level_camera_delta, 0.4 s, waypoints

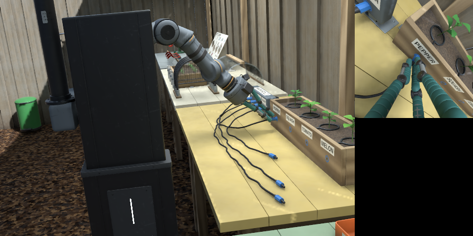R 321 464 1515, 71 70 7, 70 -71 6, 11. Base. Camera 526, -2 28 96, 100 9 0

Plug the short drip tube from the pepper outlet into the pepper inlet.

R500498499500500499519 B500500500
